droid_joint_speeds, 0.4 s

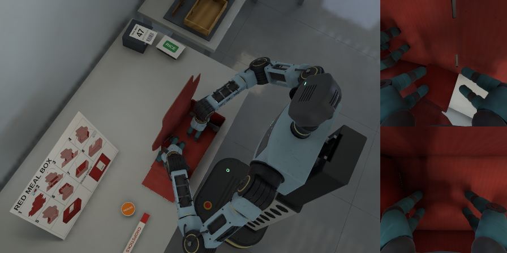R joints 42 20 -76 96 46 -90 -20, 373 -24 17, 0 -1 -100, -2 100 -1, 76, tips 19 -46 131, 19 46 131, -19 45 131, -19 -46 131. L joints 13 52 -47 115 45 -48 -47, 429 132 41, 38 -44 -81, 17 90 -41, 57, tips 19 37 119, 19 -37 119, -19 -35 119, -19 37 119. Torso joints 742. Base. Camera 229 621 1594, 10 -37 -92, -85 -51 11

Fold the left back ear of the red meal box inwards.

[0.00, 0.00, 0.00, 0.00, 0.00, 0.00, 0.00, 0.33, 0.000, 0.000, 0.000, 0.000, 0.000, 0.000, 0.000, 0.000, 0.000, 0.000, 0.000, 0.000, -0.07, 0.43, 0.09, 0.17, 0.63, -0.09, -0.13, 0.49, 0.000, 0.000, 0.000, 0.000, 0.000, 0.000, 0.000, -0.003, 0.002, 0.000, 0.000, 0.000, 0.000, 0.000, 0.000, 0.000]
